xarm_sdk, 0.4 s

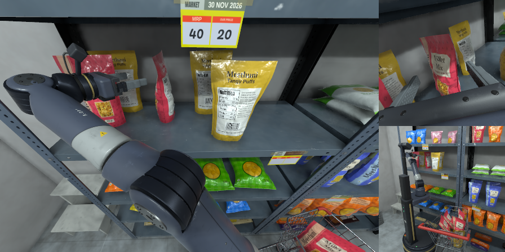R 401 462 1481, 92 -37 -10, -37 -93 0, 98. Base. Head 13 38. Camera 24 176 1615, 77 18 -61, 23 -97 0
arm.set_servo_cartesian([401.4, 462.1, 1481.2, 179.6, -84.2, -21.6])
arm.set_gripper_position(758)
base.move(0.0, 0.0, 0.0)
head.move(13.5, 37.6)

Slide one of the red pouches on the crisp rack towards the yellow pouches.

arm.set_servo_cartesian([449.9, 442.2, 1478.4, 179.6, -84.2, -21.5])
base.move(0.0, 0.1, 0.0)
head.move(13.3, 37.6)
